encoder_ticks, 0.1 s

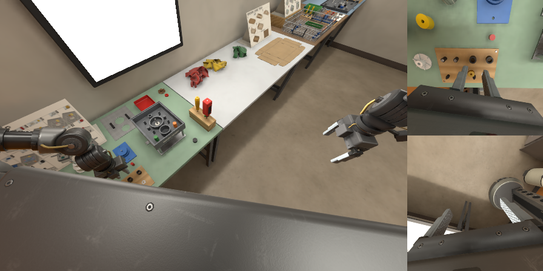R joints 115 64 -122 118 -77 5 -125, 419 -440 1127, 0 0 -100, -100 6 0, 110. L joints 68 76 -117 130 -52 -34 -6, 240 426 928, 0 0 -100, 66 -75 0, 34. Torso joints 911. Base. Camera 117 10 1592, 51 8 -86, 15 -99 0
3360,2781,659,3394,1169,2109,627,110,2819,2913,712,3526,1461,1665,1984,34,911,0,0,2048

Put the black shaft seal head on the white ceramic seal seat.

3361,2781,659,3395,1168,2109,627,110,2714,2921,682,3557,1580,1564,1891,34,911,0,0,2048
